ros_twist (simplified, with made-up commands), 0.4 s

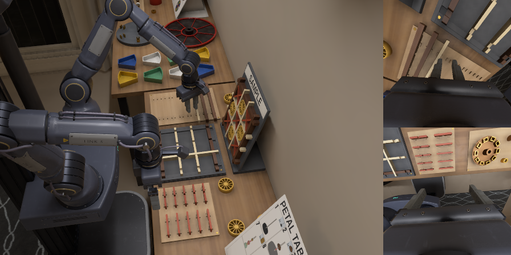R 322 -308 238, 0 0 -100, 0 -100 0, 110. L 488 194 57, 0 0 -100, -90 -45 0, 24. Base. Camera 372 -904 1073, 7 69 -72, 99 -13 -3

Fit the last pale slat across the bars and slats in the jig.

right_twist: {linear: {x: 0.000, y: 0.001, z: 0.000}, angular: {x: 0.00, y: 0.00, z: 0.00}}
right_gripper: {position: 0.110}
left_twist: {linear: {x: 0.038, y: 0.137, z: -0.007}, angular: {x: 0.01, y: 0.00, z: -0.69}}
left_gripper: {position: 0.024}
cmd_vel: {linear: {x: 0.000, y: 0.000}, angular: {z: 0.000}}
